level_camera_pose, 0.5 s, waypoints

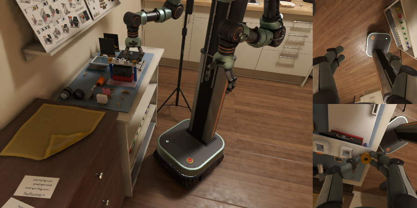R -115 624 1162, 0 100 0, 99 0 12, 18, tips 0 -17 145, 12 18 146, -12 18 146. L 281 535 802, 0 100 0, -66 0 75, 100, tips 0 60 146, 12 -58 147, -12 -58 147. Base. Camera 789, 2 63 77, 100 -2 0
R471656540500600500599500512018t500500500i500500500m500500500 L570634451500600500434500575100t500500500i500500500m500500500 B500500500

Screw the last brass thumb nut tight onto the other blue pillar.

R472656541500600499551500414003t500510496i500493498m500491497 Lt500499500
